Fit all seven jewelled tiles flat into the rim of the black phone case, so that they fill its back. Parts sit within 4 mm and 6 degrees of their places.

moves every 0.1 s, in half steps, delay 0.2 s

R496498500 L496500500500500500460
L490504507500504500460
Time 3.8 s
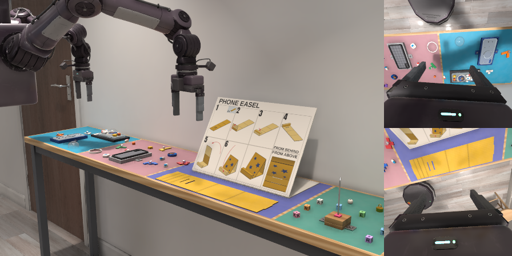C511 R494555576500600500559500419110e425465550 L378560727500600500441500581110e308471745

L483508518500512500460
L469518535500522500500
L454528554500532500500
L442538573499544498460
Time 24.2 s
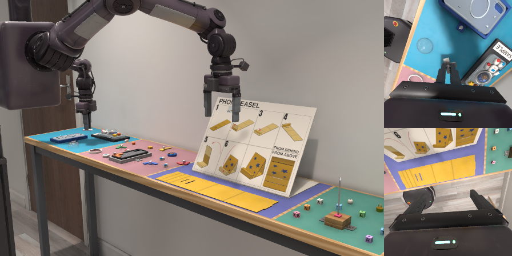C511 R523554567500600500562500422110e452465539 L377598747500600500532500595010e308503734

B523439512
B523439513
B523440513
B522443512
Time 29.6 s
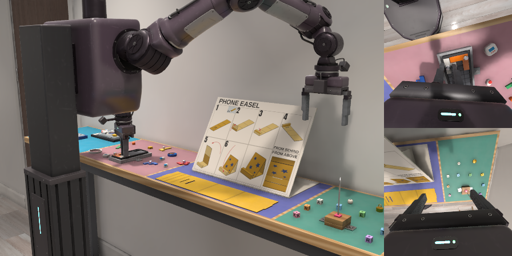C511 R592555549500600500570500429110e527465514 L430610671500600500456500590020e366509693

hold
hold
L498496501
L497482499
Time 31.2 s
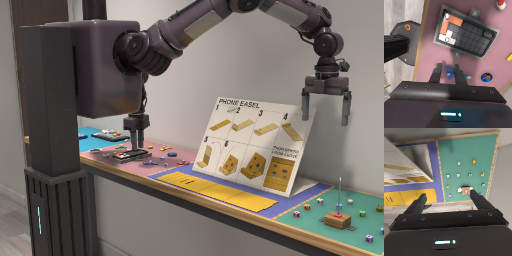C511 R592555549500600500570500429110e527466514 L445601664500600500558500582030e383506696

L534504484500572500500
L533514485499568498500e546496498
L526528486499558498500
L514542492502534499500
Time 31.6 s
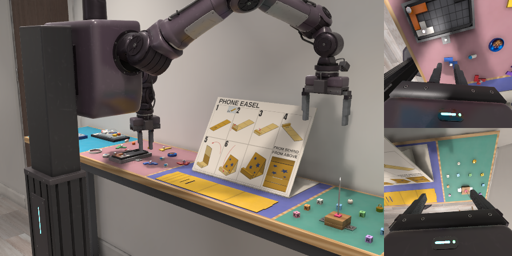C511 R592555549500600500570500429110e527465514 L453602661500600500592500538030e394505697

L504552498502512499500
L497544499
L496530500
L496514500
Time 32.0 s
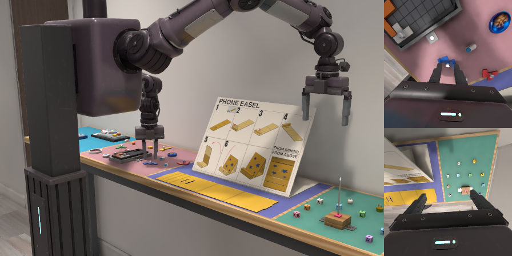C511 R592555549500600500570500429110e527465514 L457612659500600500599500517030e401508696

hold
hold
L498498501500500500470
hold
hold
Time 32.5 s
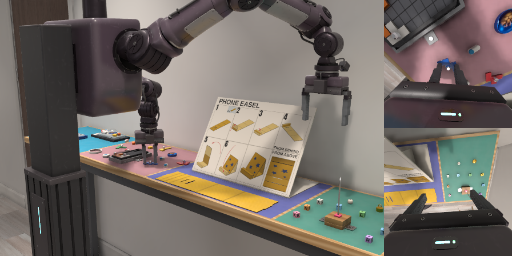C511 R592555549500600500570500429110e527465514 L456615659500600500599500517030e402511695

hold
hold
hold
hold
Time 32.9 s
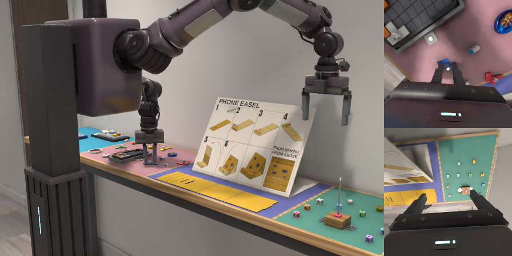C511 R592555549500600500570500429110e527465514 L456615659500600500599500517023e402511695

hold
L497496499
L497484499
L498470501
L493454504
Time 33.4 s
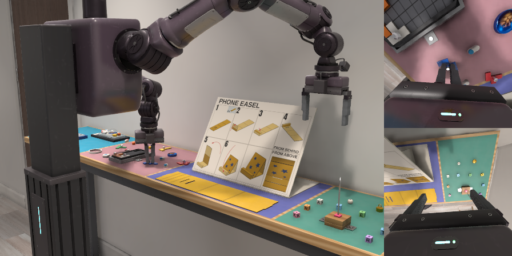C511 R592555549500600500570500429110e527465514 L456615659500600500599500517010e402511695

L484444509500498500500
L463452520500494500500
L441468534500488500500e428476505
L424486548500486500500
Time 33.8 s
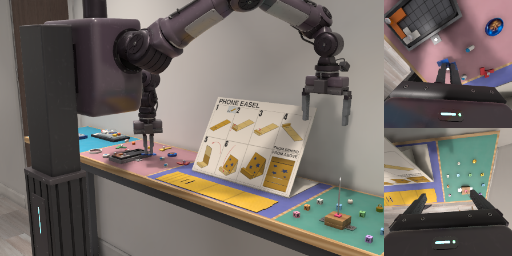C511 R592555549500600500570500429110e527465514 L454604661500600501598499518010e398506696

L415496553498484501500
L423502546500486500500
L437504539500490500500
L458514527500492500500
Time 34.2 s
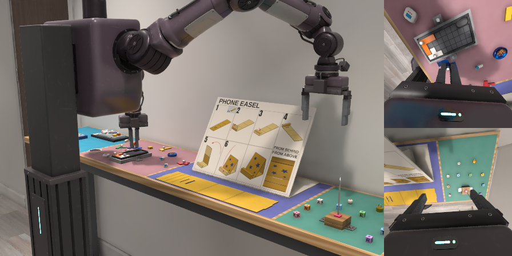C511 R592554550500600500570500429110e527465514 L438601671500600500596500529010e377503696

L475524516
L488526507501498502500
L496522502
L497516499
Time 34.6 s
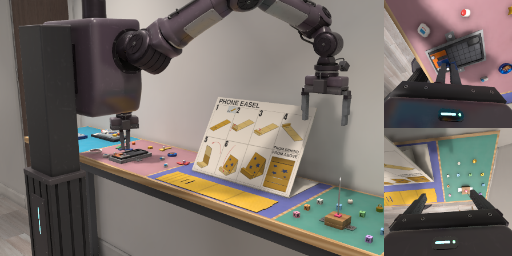C511 R592554549500600500570500429110e527465514 L429605677500600500594500534010e364504692

L497510499
L497504499
hold
hold
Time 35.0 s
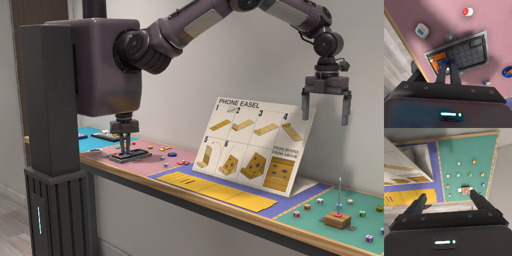C511 R592554549500600500570500429110e527465514 L430608677500600500594500534010e365505693

L499500498
hold
L497502499
L497506499500498500500
L499506498
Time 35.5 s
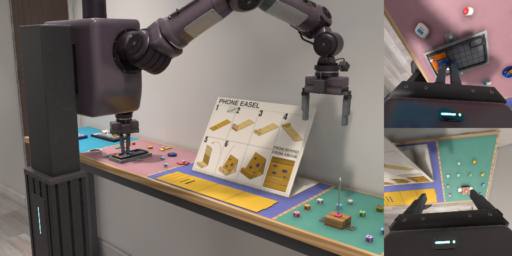C511 R592555549500600500570500429110e527465514 L430608677500600500594500534010e366506693

L499506498
L497506499
L497506499
hold
